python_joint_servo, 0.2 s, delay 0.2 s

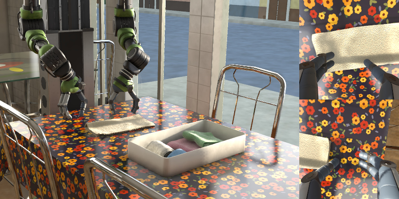R joints 7 -19 102 38 -89 64, 357 -184 878, 19 -1 -98, 22 -97 5, 48, tips 0 -33 145, 12 32 146, -12 32 147. L joints -20 -14 93 40 -75 87, 331 59 848, 4 1 -100, -22 -97 -2, 71, tips 0 45 146, 12 -44 147, -12 -44 147. Torso joints 804. Base. Camera 1882 -880 1391, -79 55 -26, 57 82 2
right.servo_j([0.118, -0.324, 1.776, 0.661, -1.550, 1.109])
right.gripper.move(0.048)
right.move_thumb(0.000, -0.033, 0.145)
right.move_index(0.012, 0.032, 0.146)
right.move_middle(-0.012, 0.032, 0.147)
left.servo_j([-0.353, -0.249, 1.631, 0.698, -1.310, 1.522])
left.gripper.move(0.071)
left.move_thumb(0.000, 0.045, 0.146)
left.move_index(0.012, -0.044, 0.147)
left.move_middle(-0.012, -0.044, 0.147)
torso.move(0.804)
base.move(0.000, 0.000, 0.000)

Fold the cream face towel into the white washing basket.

right.servo_j([0.187, -0.312, 1.758, 0.719, -1.470, 1.224])
left.servo_j([-0.409, -0.216, 1.562, 0.710, -1.147, 1.724])
left.gripper.move(0.072)
